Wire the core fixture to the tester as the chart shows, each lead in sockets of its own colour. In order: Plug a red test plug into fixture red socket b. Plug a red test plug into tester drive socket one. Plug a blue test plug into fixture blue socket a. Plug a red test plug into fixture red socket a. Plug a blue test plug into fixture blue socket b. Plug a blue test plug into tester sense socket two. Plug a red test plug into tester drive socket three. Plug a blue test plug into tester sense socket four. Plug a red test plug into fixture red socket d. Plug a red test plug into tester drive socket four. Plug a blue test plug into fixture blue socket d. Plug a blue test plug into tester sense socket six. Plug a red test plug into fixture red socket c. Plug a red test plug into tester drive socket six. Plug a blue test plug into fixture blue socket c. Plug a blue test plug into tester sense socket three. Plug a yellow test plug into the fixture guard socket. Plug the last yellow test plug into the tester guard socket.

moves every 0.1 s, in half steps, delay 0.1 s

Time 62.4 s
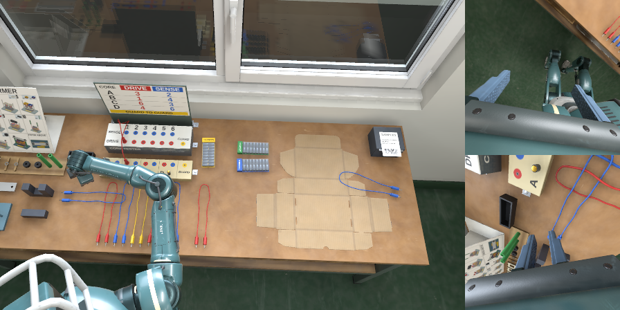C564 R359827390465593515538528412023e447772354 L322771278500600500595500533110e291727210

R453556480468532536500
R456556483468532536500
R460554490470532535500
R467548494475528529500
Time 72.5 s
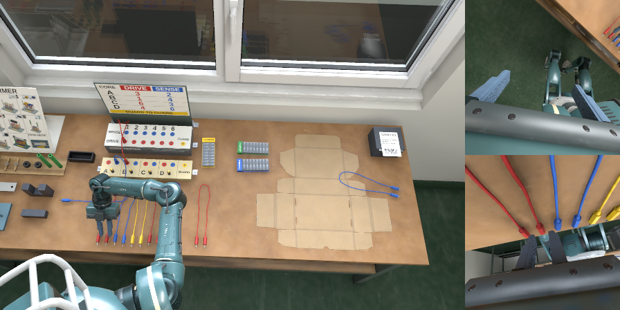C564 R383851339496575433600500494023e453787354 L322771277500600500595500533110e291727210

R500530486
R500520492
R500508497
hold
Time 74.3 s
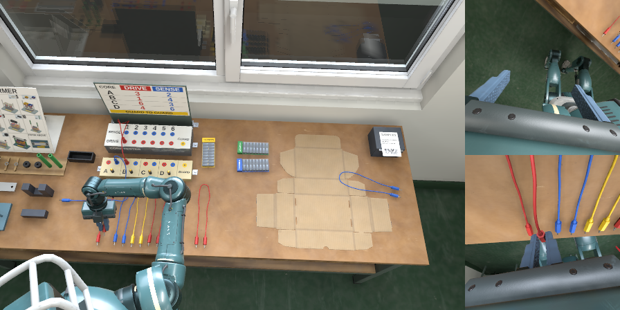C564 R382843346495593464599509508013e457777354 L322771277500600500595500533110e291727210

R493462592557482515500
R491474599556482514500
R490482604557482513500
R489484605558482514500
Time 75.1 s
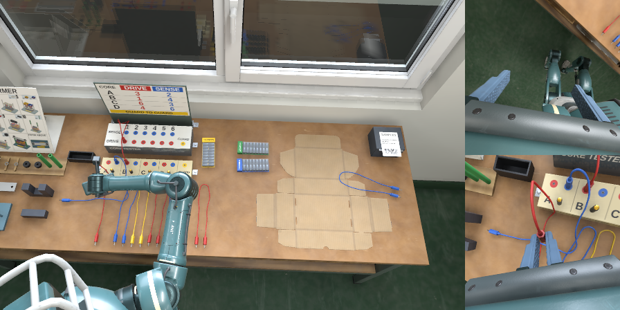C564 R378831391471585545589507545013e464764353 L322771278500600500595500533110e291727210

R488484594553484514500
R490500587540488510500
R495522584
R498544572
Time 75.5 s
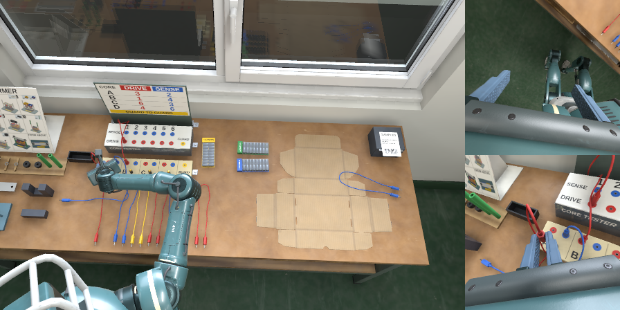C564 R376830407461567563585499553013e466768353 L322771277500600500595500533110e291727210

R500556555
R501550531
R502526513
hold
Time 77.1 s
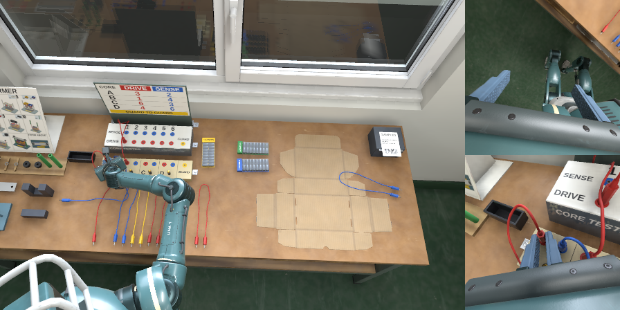C564 R375846417461566564585499553013e460779354 L322771277500600500595500533110e291727210

R504534496493500496500
R504542493493500496500
R504550493491500495500
R505544491
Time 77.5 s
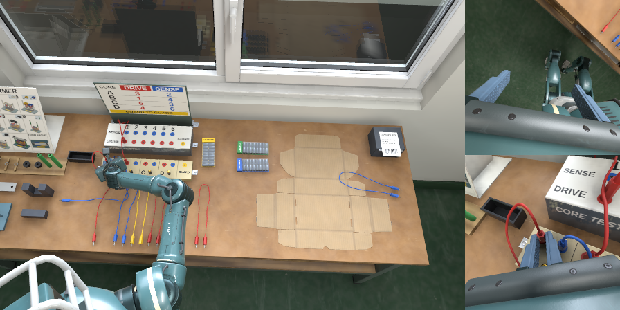C564 R375848417461567564585499553013e459780354 L322771277500600500595500533110e291727210

R504542493
R503528494493500496500
R501514496497500497500
R500508497499500499500
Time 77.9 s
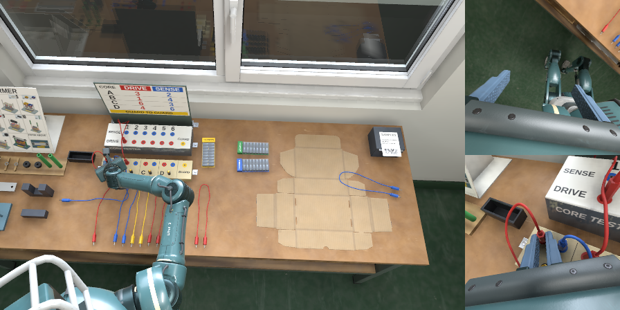C564 R375848417461566564585499553013e459781354 L322771277500600500595500533110e291727210

R499502499
hold
hold
R499502499500498500510
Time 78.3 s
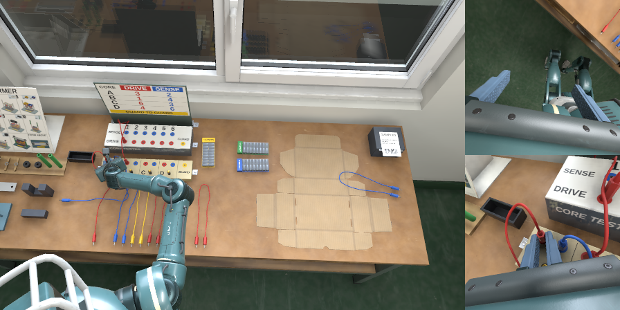C564 R375848417461567564585499552013e459780354 L322771277500600500595500533110e291727210

hold
hold
hold
R504496498
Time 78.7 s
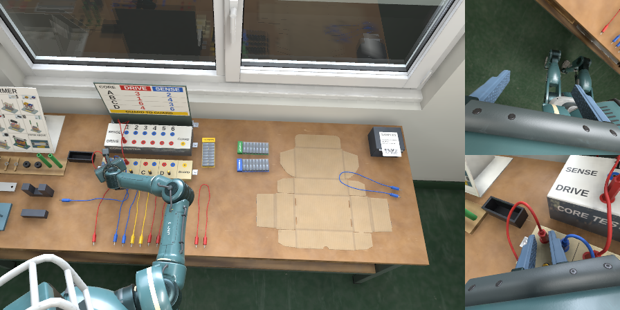C564 R375848417461567563585499553022e459780354 L322771277500600500595500533110e291727210

R515480484
R523462467497502500500e538464498
R530452451486506498500
R534454444471510492500
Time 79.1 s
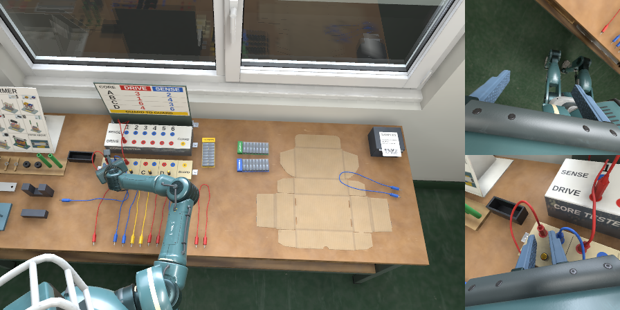C564 R379841411462569562586501552023e465774354 L322771278500600500595500533110e291727210

R536466435459512488500
R533478427450514486500
R530490419444516486500
R529498414444516486500
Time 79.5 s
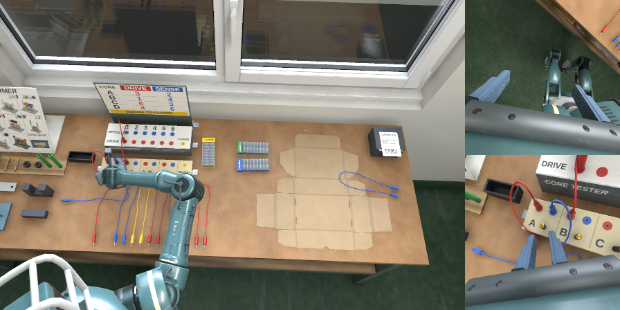C564 R386836396474589538591509541023e468765353 L322771277500600500595500533110e291727210

R527504413446516487500
R529504411446518487500
R527504410444516486500
R526504409444516486500
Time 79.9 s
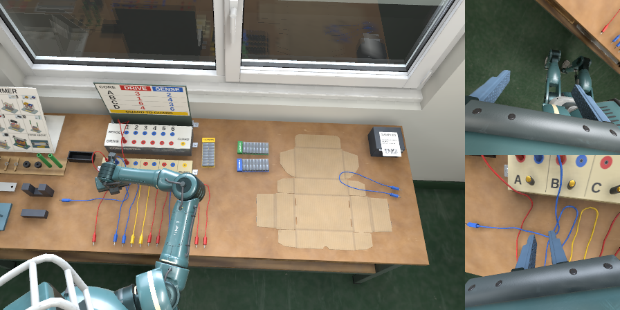C564 R392836377486599504596513525023e469764352 L322771277500600500595500533110e291727210

R523504412444516486500
R524508410444516486500e499512501
R522512413446516485500e499518501
R520518417447516486500
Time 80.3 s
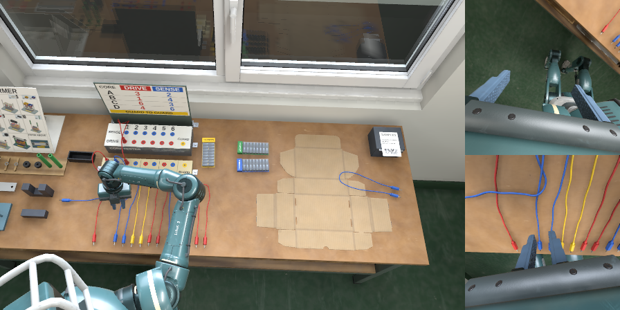C564 R397838359494594467599510509023e469768353 L322771277500600500595500533110e291727210

R515528426449516487500
R510534437453516489500
R504534455463512490500
R502528472473508494500
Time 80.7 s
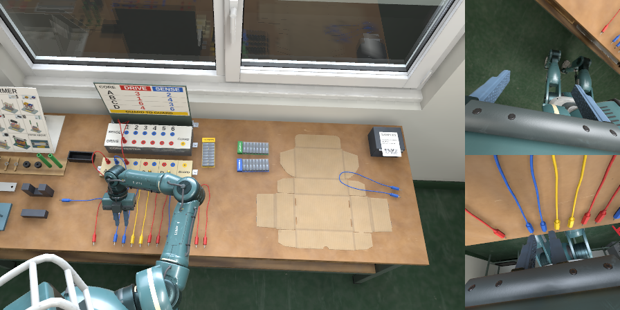C564 R399843346496580441600503497023e468775353 L322771278500600500595500533110e291727210

R501516487486504498500
hold
hold
R497512483500500500500
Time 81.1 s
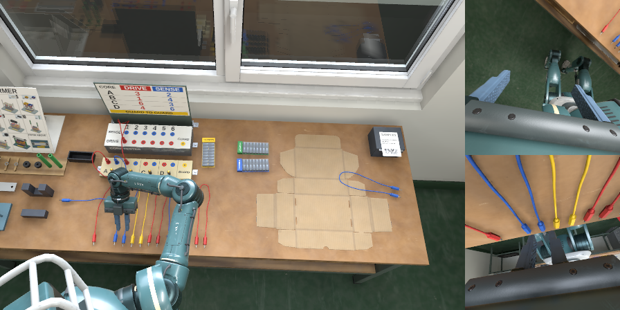C564 R400846344496575434600500494023e467780353 L322771278500600500595500533110e291727210

R496522466499498499500
R498528465
R498528476
R499532480
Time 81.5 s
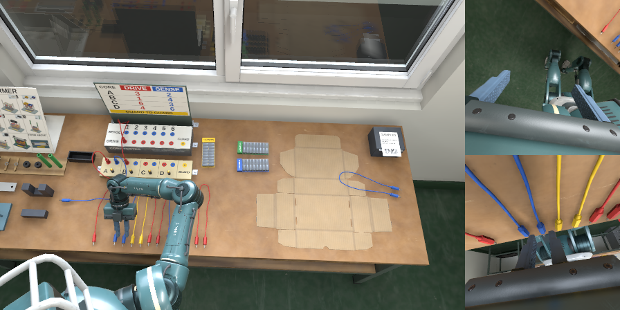C564 R399851338497574433600500495023e467782353 L322771277500600500595500533110e291727210

R500532486e494508500
R501520493
R500506500
hold
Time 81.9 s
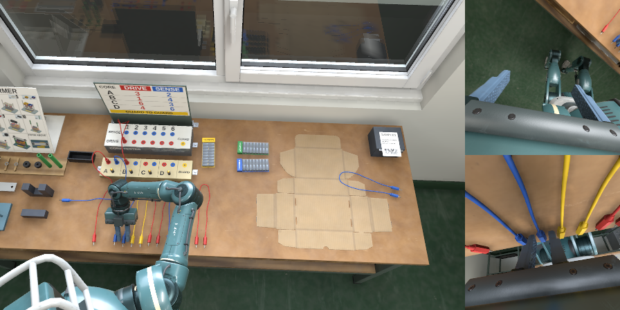C564 R399855336497574433600500495023e466783353 L322771277500600500595500533110e291727210

hold
R500506500500500500477
hold
hold
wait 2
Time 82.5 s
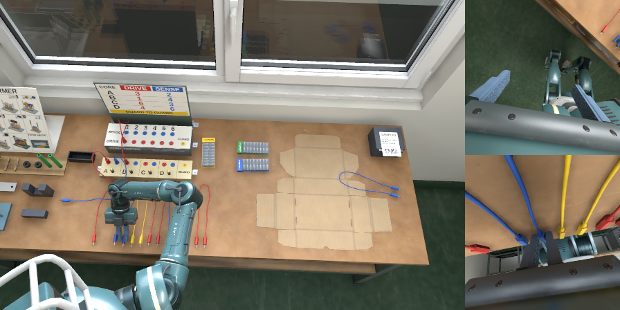C564 R399855336497574433600500495013e466783353 L322771277500600500595500533110e291727210

hold
R500496503509498503500
R502480510520494505500
R502458524533490509500
R501440537544488511500
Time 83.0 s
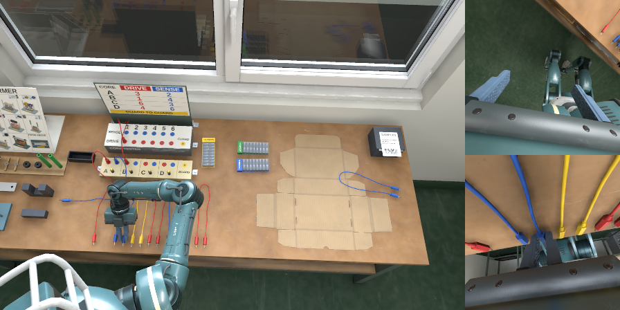C564 R399853337497580440600502498013e469778353 L322771278500600500595500533110e291727210

R503436552551484513500
R505440568556482514500
R505452582556482514500
R505462593557482515500e529458486
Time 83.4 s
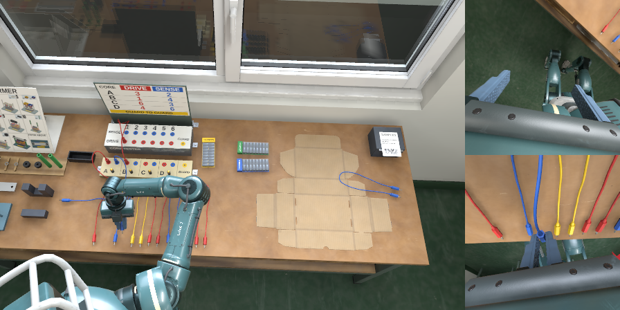C564 R400841347494595468599510510013e474768352 L322771277500600500595500533110e291727210

R506474599558482514500e529468486
R506482602558482514500e532482486
R506486605557482515500e532494486
R506486602557482515500
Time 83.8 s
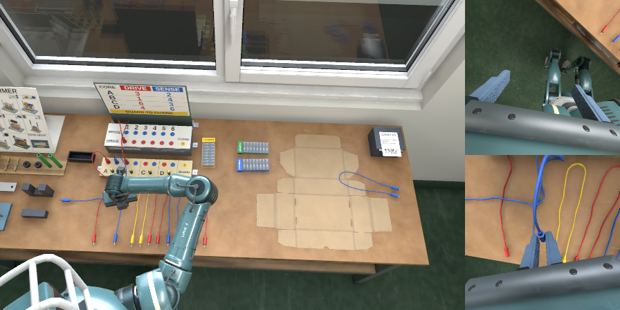C564 R401835370483598513595512530013e482762348 L322771277500600500595500533110e291727210

R506484602558484517500
R506482602558484517500
R506484599556484514500
R504484595554484513500
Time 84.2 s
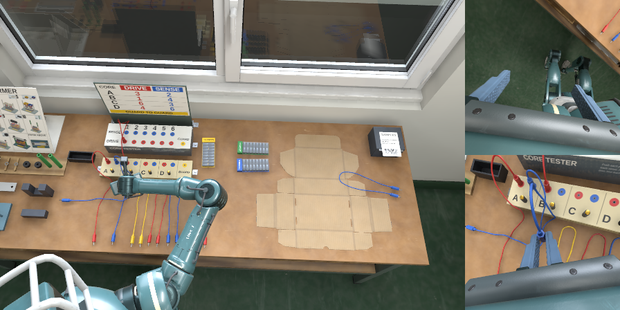C564 R402831392469582548589506546013e489765346 L322771277500600500595500533110e291727210

R504498586540488510500
R507522583520494505500e490522507
R506544572e476516513
R504556554
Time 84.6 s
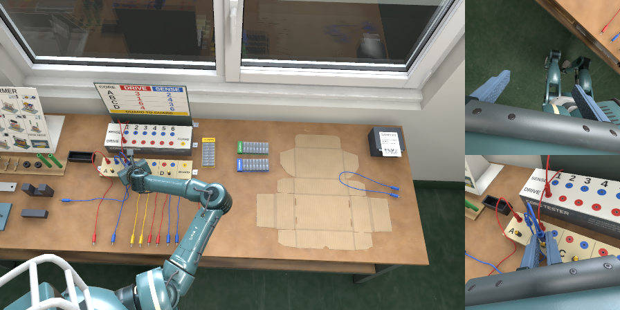C564 R403832408461567563585500553013e489769346 L322771277500600500595500533110e291727210

R504550531
R502526513
hold
hold
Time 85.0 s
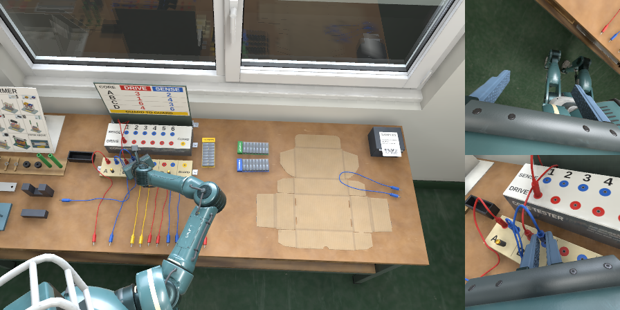C564 R404841416461567563585500553013e485773348 L322771278500600500595500533110e291727210

hold
R500508500
R500518500
R500526500
R500526500
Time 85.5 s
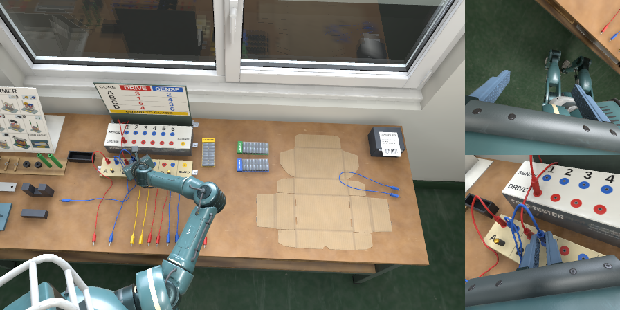C564 R404843416461567563585500553013e484775348 L322771278500600500595500533110e291727210

R500518500501500501500
hold
hold
hold
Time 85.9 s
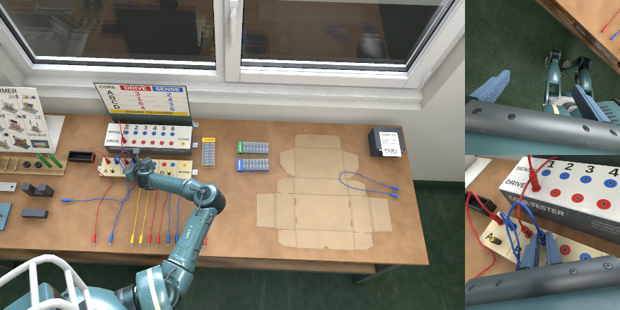C564 R404845416461566564585500553013e485777348 L322771277500600500595500533110e291727210

R503524497494500497500
R506538497493500496500
R507544496491502495500
R508550494491502495500
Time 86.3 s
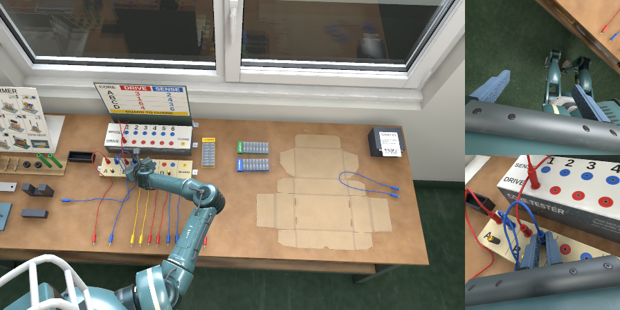C564 R404847416461567563585500553013e484777348 L322771277500600500595500533110e291727210

R508550494
R507540493
R504526496493500496500
R501512499497500497500
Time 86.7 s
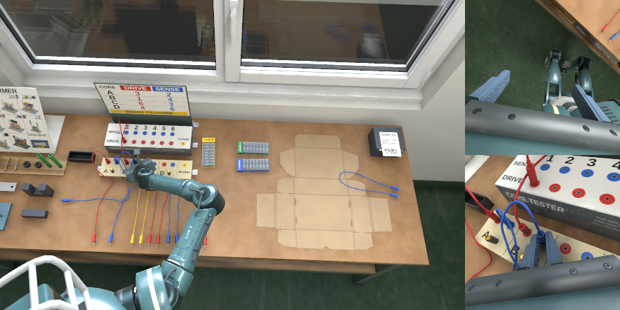C564 R404848416461567563585500553013e484778348 L322771277500600501595500533110e291727210

R501506499499500499500
R500502500
R500500500
hold
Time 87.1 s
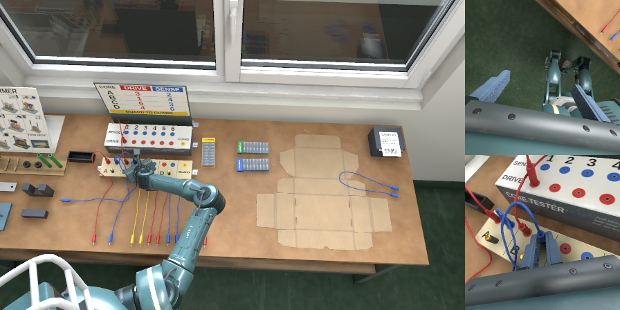C564 R404848416461567563585500553013e484778348 L322771277500600500595500533110e291727210

hold
R500500500500500500510
hold
hold
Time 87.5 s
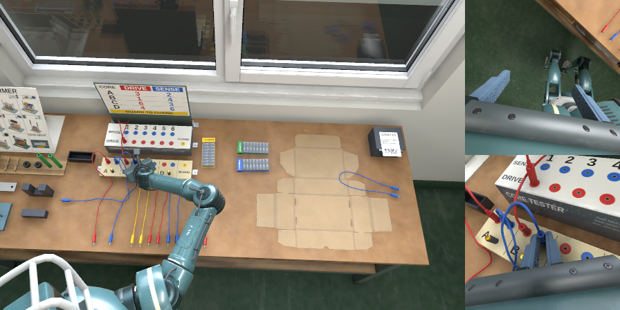C564 R404848416461567563585500553017e484778348 L322771277500600500595500533110e291727210

hold
R505488489
R518468470
R528454455494506503500
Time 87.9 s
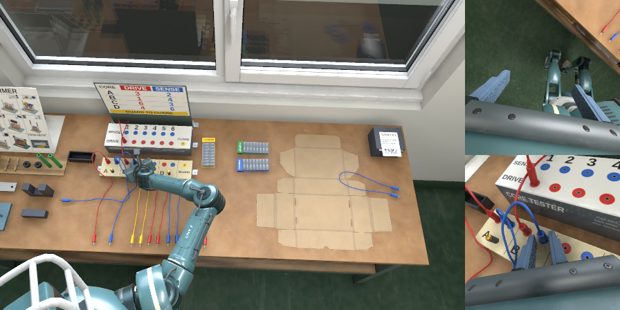C564 R404846414461567563585500553023e487776347 L322771278500600500595500533110e291727210

R533450451482518510500e545466476 Le500500500
R518458451471530516500e525468485
R493468452464538521500
R466480454461540524500
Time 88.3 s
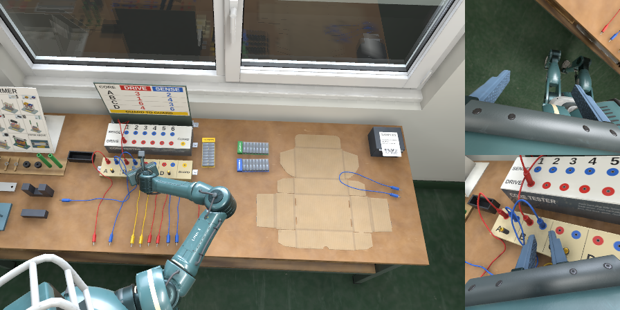C564 R409836404464573559591514538023e493771344 L322771277500600500595500533110e291727210

R449492460461540524500
R440500468461540524500
R436502472461540524500
R434502474461540524500
